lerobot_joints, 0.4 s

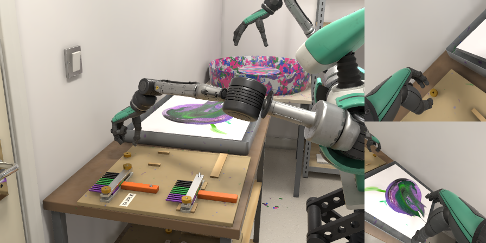R joints 161 81 -94 98 96 -105 18, 423 -420 333, 0 0 -100, 100 0 0, 96, tips 15 -12 123, 21 106 124, 4 106 125, -13 107 122, -28 104 102. L joints 123 10 -122 47 108 -49 25, 757 69 71, 0 1 -100, -98 20 1, 34, tips 14 -22 124, 24 -71 126, 6 -72 125, -10 -40 66, -21 -40 59. Torso joints 153. Base. Camera 243 1273 577, 25 -91 -32, -96 -26 0
{"right_j1.pos": 161.4, "right_j2.pos": 80.6, "right_j3.pos": -94.4, "right_j4.pos": 98.0, "right_j5.pos": 95.5, "right_j6.pos": -104.9, "right_j7.pos": 18.0, "right_grip.pos": 100, "right_thumb_x.pos": 14.9, "right_thumb_y.pos": -12.0, "right_thumb_z.pos": 123.1, "right_index_x.pos": 21.1, "right_index_y.pos": 105.6, "right_index_z.pos": 124.2, "right_middle_x.pos": 3.9, "right_middle_y.pos": 106.3, "right_middle_z.pos": 125.3, "right_ring_x.pos": -12.5, "right_ring_y.pos": 106.7, "right_ring_z.pos": 121.6, "right_little_x.pos": -28.2, "right_little_y.pos": 104.4, "right_little_z.pos": 102.2, "left_j1.pos": 122.9, "left_j2.pos": 9.6, "left_j3.pos": -121.7, "left_j4.pos": 46.8, "left_j5.pos": 107.8, "left_j6.pos": -49.3, "left_j7.pos": 24.9, "left_grip.pos": 36, "left_thumb_x.pos": 14.5, "left_thumb_y.pos": -22.3, "left_thumb_z.pos": 124.1, "left_index_x.pos": 23.6, "left_index_y.pos": -71.4, "left_index_z.pos": 125.5, "left_middle_x.pos": 6.3, "left_middle_y.pos": -71.6, "left_middle_z.pos": 125.0, "left_ring_x.pos": -10.1, "left_ring_y.pos": -40.2, "left_ring_z.pos": 66.3, "left_little_x.pos": -21.3, "left_little_y.pos": -39.6, "left_little_z.pos": 59.1, "t1.pos": 152.6, "forward.pos": 0.0, "left.pos": 0.0, "turn_left.pos": 0.0}

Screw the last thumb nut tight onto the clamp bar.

{"right_j1.pos": 161.3, "right_j2.pos": 80.7, "right_j3.pos": -94.4, "right_j4.pos": 98.0, "right_j5.pos": 95.5, "right_j6.pos": -104.8, "right_j7.pos": 18.0, "right_grip.pos": 100, "right_thumb_x.pos": 14.9, "right_thumb_y.pos": -12.0, "right_thumb_z.pos": 123.1, "right_index_x.pos": 21.1, "right_index_y.pos": 105.6, "right_index_z.pos": 124.3, "right_middle_x.pos": 3.9, "right_middle_y.pos": 106.3, "right_middle_z.pos": 125.3, "right_ring_x.pos": -12.6, "right_ring_y.pos": 106.7, "right_ring_z.pos": 121.6, "right_little_x.pos": -28.2, "right_little_y.pos": 104.3, "right_little_z.pos": 102.2, "left_j1.pos": 121.9, "left_j2.pos": 8.8, "left_j3.pos": -120.9, "left_j4.pos": 45.5, "left_j5.pos": 106.1, "left_j6.pos": -49.2, "left_j7.pos": 26.1, "left_grip.pos": 35, "left_thumb_x.pos": 14.6, "left_thumb_y.pos": -22.2, "left_thumb_z.pos": 124.1, "left_index_x.pos": 23.6, "left_index_y.pos": -70.9, "left_index_z.pos": 125.6, "left_middle_x.pos": 6.3, "left_middle_y.pos": -71.6, "left_middle_z.pos": 125.0, "left_ring_x.pos": -10.1, "left_ring_y.pos": -40.2, "left_ring_z.pos": 66.4, "left_little_x.pos": -21.7, "left_little_y.pos": -39.6, "left_little_z.pos": 58.5, "t1.pos": 152.9, "forward.pos": -0.1, "left.pos": -0.1, "turn_left.pos": 0.0}
